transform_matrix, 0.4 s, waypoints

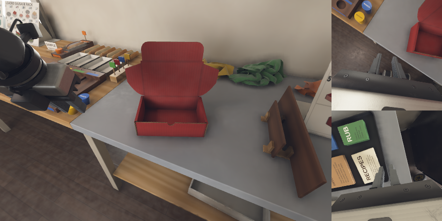R 92 -815 40, -10 -18 -98, -90 44 1, 16. L 380 227 162, 42 -1 -91, -1 -100 1, 30. Base. Head 2 41. Camera 124 3 381, 75 3 -66, 4 -100 0
right matrix: -0.433 -0.896 -0.098 0.092 -0.877 0.444 -0.183 -0.815 0.208 0.007 -0.978 0.040; gripper: 0.016
left matrix: 0.906 -0.009 0.423 0.380 -0.006 -1.000 -0.009 0.227 0.423 0.005 -0.906 0.162; gripper: 0.030
base: 0.000 0.000 0.000
head: 0.036 0.715

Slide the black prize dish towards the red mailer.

right matrix: -0.433 -0.897 -0.096 0.092 -0.878 0.443 -0.183 -0.816 0.206 0.005 -0.978 0.019
left matrix: 0.906 -0.009 0.423 0.380 -0.006 -1.000 -0.008 0.227 0.423 0.005 -0.906 0.162
